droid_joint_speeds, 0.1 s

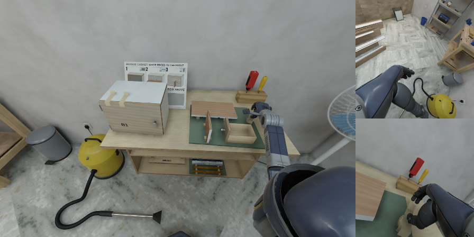R joints 74 40 -40 71 20 -35 13, 530 -659 76, 45 -25 -86, 61 -62 50, 35, tips 15 23 124, 23 72 125, 6 72 125, -10 40 66, -22 39 59. L joints 100 82 -51 135 65 -115 153, 328 435 288, 78 5 -62, 37 -84 39, 96, tips 15 12 123, 21 -106 124, 4 -106 125, -13 -107 122, -28 -104 102. Torso joints 581. Base. Head -20 43. Camera 110 -28 598, 69 -25 -68, -34 -94 0

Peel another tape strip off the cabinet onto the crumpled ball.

[0.03, 0.18, -0.08, 0.28, -0.06, -0.37, 0.25, 0.63, 0.001, 0.017, -0.001, 0.000, -0.015, 0.000, 0.000, -0.020, 0.000, 0.000, 0.000, 0.000, 0.000, 0.000, 0.000, 0.02, -0.01, 0.00, 0.00, 0.00, 0.01, -0.02, 0.00, 0.000, 0.000, 0.000, 0.000, 0.000, 0.000, 0.000, 0.000, 0.000, 0.000, 0.000, 0.000, 0.000, 0.000, 0.000, 0.001, 0.000, 0.000, 0.00, 0.00, 0.00]
